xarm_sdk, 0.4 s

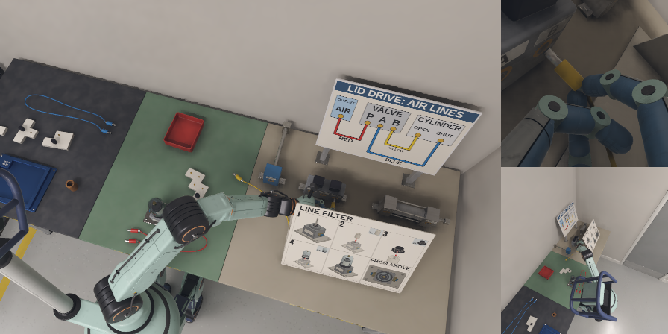R 448 -590 51, 29 -86 -41, -93 -35 9, 15, tips 0 28 101, 6 3 141, -12 -1 144. Base. Camera -8 -423 1408, 37 11 -92, 27 -96 0
arm.set_servo_cartesian([447.9, -589.5, 50.6, 168.0, -64.9, -58.4])
arm.set_gripper_position(92)
arm.move_thumb(0.0, 28.5, 101.3)
arm.move_index(6.2, 2.7, 141.0)
arm.move_middle(-11.6, -1.1, 143.6)
base.move(0.0, 0.0, 0.0)

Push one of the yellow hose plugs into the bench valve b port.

arm.set_servo_cartesian([448.7, -592.1, 47.9, 168.1, -65.0, -58.3])
arm.move_thumb(0.0, 28.4, 101.3)
arm.move_index(-10.4, -0.1, 130.8)
arm.move_middle(8.0, -3.5, 132.5)
base.move(0.0, 0.2, 0.0)
